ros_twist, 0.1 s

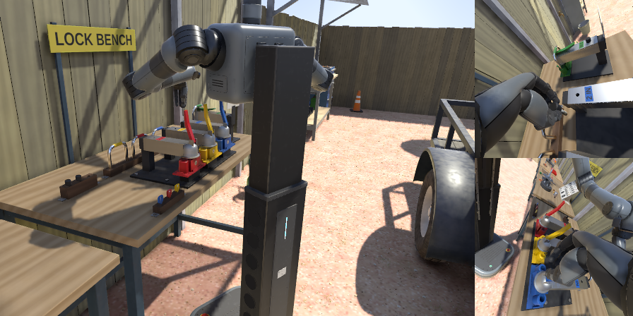R 391 -262 1159, 1 0 -100, -4 100 0, 14, tips 17 31 123, 25 62 124, 6 62 125, -14 62 121. L 601 -83 1124, 0 0 -100, -84 55 1, 12, tips 17 -32 122, 25 -61 124, 6 -60 124, -13 -56 121. Base. Camera -841 855 1437, 70 -64 -33, -67 -75 3

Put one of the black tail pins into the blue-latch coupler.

right_twist: {linear: {x: 0.000, y: 0.000, z: 0.000}, angular: {x: 0.00, y: 0.00, z: 0.00}}
right_gripper: {position: 0.014}
right_thumb: {thumb_x: 0.000, thumb_y: 0.000, thumb_z: 0.000}
right_index: {index_x: 0.000, index_y: 0.000, index_z: 0.000}
right_middle: {middle_x: 0.000, middle_y: 0.000, middle_z: 0.000}
right_ring: {ring_x: 0.000, ring_y: 0.000, ring_z: 0.000}
left_twist: {linear: {x: 0.038, y: -0.165, z: -0.029}, angular: {x: 0.00, y: 0.00, z: 0.00}}
left_gripper: {position: 0.000}
left_thumb: {thumb_x: 0.000, thumb_y: 0.000, thumb_z: 0.000}
left_index: {index_x: 0.000, index_y: 0.000, index_z: 0.000}
left_middle: {middle_x: 0.000, middle_y: 0.000, middle_z: 0.000}
left_ring: {ring_x: 0.000, ring_y: 0.000, ring_z: 0.000}
cmd_vel: {linear: {x: 0.000, y: 0.000}, angular: {z: 0.00}}
